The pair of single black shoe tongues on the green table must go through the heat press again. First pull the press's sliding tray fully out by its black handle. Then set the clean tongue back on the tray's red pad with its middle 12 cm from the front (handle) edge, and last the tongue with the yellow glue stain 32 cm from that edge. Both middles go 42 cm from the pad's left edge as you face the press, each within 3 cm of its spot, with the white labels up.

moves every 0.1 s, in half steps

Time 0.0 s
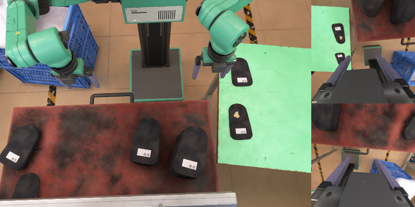C571 R439667323500600500400500496080e406631383 L541667331500600500400500496080e581621393

R501498503 L501498503
R501494503 L501494503
R501482503e501484498 L499484502e499484497
R499468502e501466498 L499468502e499466497
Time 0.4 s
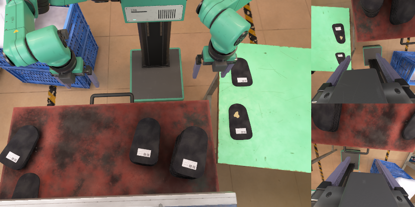C571 R439665323500600500400500496080e406629383 L541665331500600500400500496080e581619393

R499456504e503458499 L501454504e499458497
R501446504e505456497 L501446504e496458499
R501450503e506458496 L501452503e497458497
R501456503e503458497 L501458503e497458497
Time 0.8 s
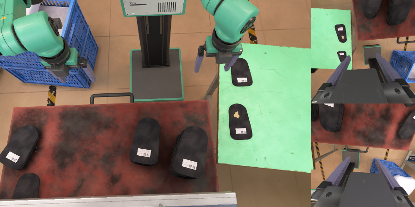C571 R439654323500600500400500496080e406620383 L541654332500600500400500496080e580610393

R499458502e503458499 L502458501e499460497
R499458502e503460499 L499458502e499460497
R501460503e501462496 L499460504e499460497
R501460503e501460498 L501460503e499460497
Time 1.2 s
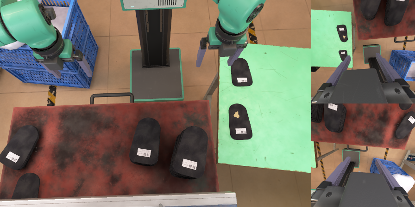C571 R439645323500600500400500496080e406611383 L541645331500600500400500496080e580601393

R501466503e498462499 L501466503e501462498
R501480503e498474499 L501480503e501472498
hold
hold
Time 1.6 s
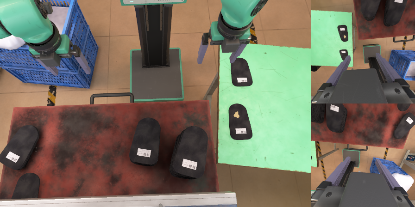C571 R439642323500600500400500496080e406605383 L541642331500600500400500496080e581595393

hold
hold
hold
R506512506499512502497 L512516508
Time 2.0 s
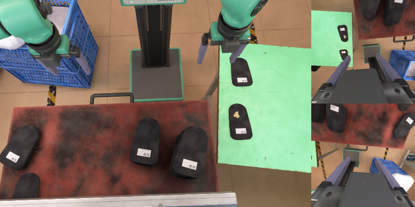C571 R439642323500600500400500497080e406605383 L541642331500600500400500496080e581595393

R512530508501524503500 L525538513498500499500
R518540510503530503494 L541558516496500501500
R520544511503534503491 L554574520494500500500
R521546511503534503500 L560584522494500500500
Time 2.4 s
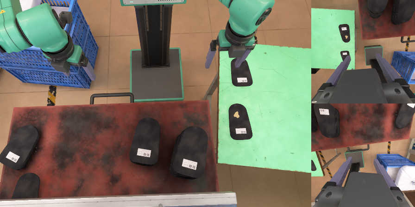C571 R443652325497600503402497521068e405607382 L551657335500600497400500496080e590602398

R519546513501534503496 L559586524496500501500
R517546512501536503500 L557586525496500501500e552578532
R517548512504536501496 L557586525494500498500e549588537
R520548511504536501500 L559588526494500498500e538588542
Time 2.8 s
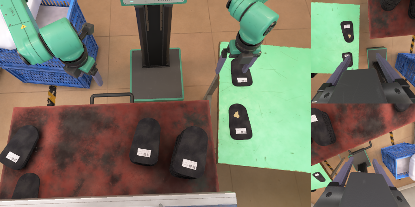C571 R447662327496600506412494547060e405609381 L563676340500600493400500496080e602619406

R518546510503536503496 L558586528494500498500
R518546510501534503500 L559584532494500498500
R518546510501534503496 L557584538494500500500
R517546512503536503500 L552582545494500500500
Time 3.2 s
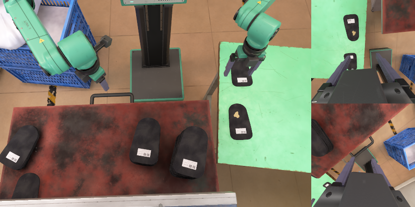C571 R451673329495600509428491569052e406612378 L576696347500599489400499497080e607635420

R517546512503536503496e510504489 L551578549494500498500e498544575
R518546510501536503500 L550578553494500498500e491530577
R516546510501534503496 L548576558492500497500e485520583
R515548511502534501500 L546570564492500499500
